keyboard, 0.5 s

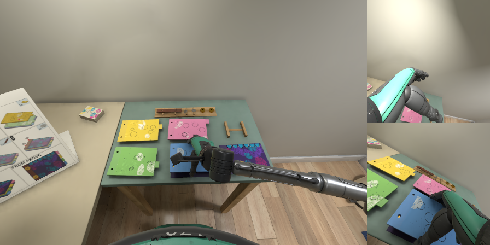R 27 522 270, -22 97 5, -2 -6 100, 96, tips 16 -17 121, 21 109 123, 4 107 125, -13 108 121, -28 99 105. L -59 35 367, 82 51 24, 36 -14 -92, 96, tips 15 12 123, 21 -106 124, 4 -106 125, -13 -107 122, -28 -104 102. Base. Head 0 48. Camera 565, 0 77 64, 100 0 0

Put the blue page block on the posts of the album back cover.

R> d2 f10 k2 j3 x2 thumb -1 0 1
